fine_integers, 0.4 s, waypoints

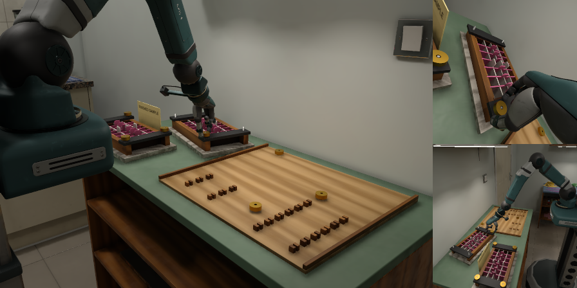R 589 222 900, 2 -3 -100, 91 41 0, 24, tips 15 20 125, 16 74 125, 6 44 74. Base. Camera -125 -663 1254, 61 72 -33, 76 -65 -1
58931,22239,89989,16932,26096,-253,2411,1541,1974,12458,1558,7411,12501,594,4359,7386,0,0,0

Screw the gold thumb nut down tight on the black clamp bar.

58779,22418,89947,11117,26347,-1636,2359,1526,1987,12457,1556,7398,12498,589,4368,7406,0,0,-7
